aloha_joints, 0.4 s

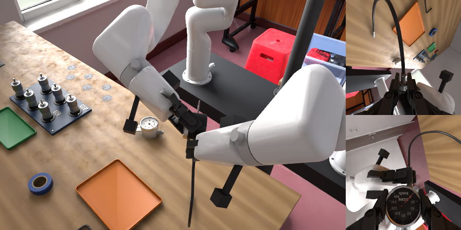R joints 57 16 -41 106 85 74 -4, 539 54 264, -6 93 -37, -31 -37 -87, 59. L joints 3 4 7 111 49 63 33, 557 103 234, 4 -70 -71, 71 -48 52, 15. Camera 881 355 730, -51 -52 -69, -71 70 0
[0.047, 0.077, 0.120, 1.935, 0.863, 1.104, 0.578, 0.17, 0.994, 0.284, -0.722, 1.847, 1.489, 1.289, -0.076, 0.66]

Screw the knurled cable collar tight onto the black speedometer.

[0.038, -0.045, 0.118, 2.194, 1.305, 0.927, 0.234, 0.00, 0.959, 0.248, -0.681, 2.014, 1.763, 1.295, -0.098, 0.55]
